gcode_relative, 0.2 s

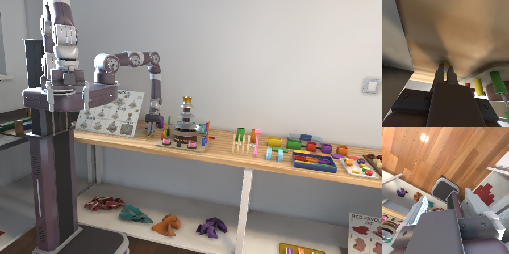R 276 -407 1137, 0 0 -100, -71 -70 0, 94. L 223 426 819, 7 -49 -87, 99 13 0, 11. Base. Camera 896 -1207 1337, -24 94 -25, 96 26 6

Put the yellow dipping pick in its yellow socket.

T2 G91 G1 X-1.0 Y2.4 Z5.0 A0.0 B0.0 C0.0 S8.4
